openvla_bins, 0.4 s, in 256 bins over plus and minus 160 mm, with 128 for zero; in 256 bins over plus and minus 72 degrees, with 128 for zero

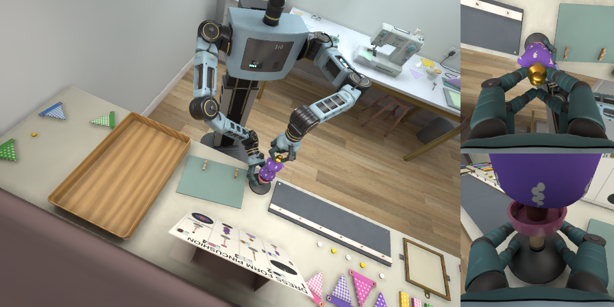R 154 134 1007, 28 95 -12, -92 23 -31, 59, tips 19 -38 131, 19 38 131, -19 37 131, -19 -38 131. L 195 6 826, -16 50 85, -97 -23 -5, 20, tips 19 18 130, 19 -19 131, -19 -6 126, -19 4 126. Base. Camera 937, 16 -51 -85

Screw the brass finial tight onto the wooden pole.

128 128 128 128 128 128 135 128 128 128 128 128 128 128 128 128 128 128 128 130 129 128 126 135 139 12 128 128 128 128 128 128 128 128 128 128 128 128 128 128 128
